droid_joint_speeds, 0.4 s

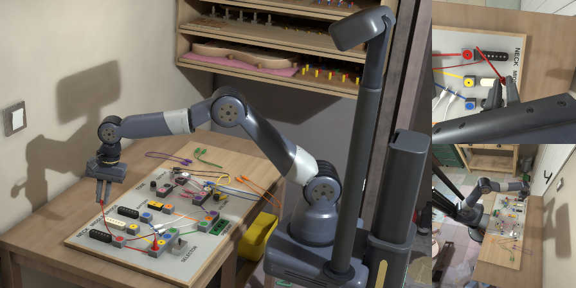R joints -25 56 44 4 72 -88, 638 283 130, 10 11 -99, 92 36 14, 11. Torso joints 508. Base. Camera -272 1505 1035, 37 -82 -43, -90 -43 5

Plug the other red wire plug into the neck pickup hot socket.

[0.07, 0.43, -0.57, 1.20, 0.37, -0.14, 1.00, 0.000, 0.000, 0.000, 0.000]
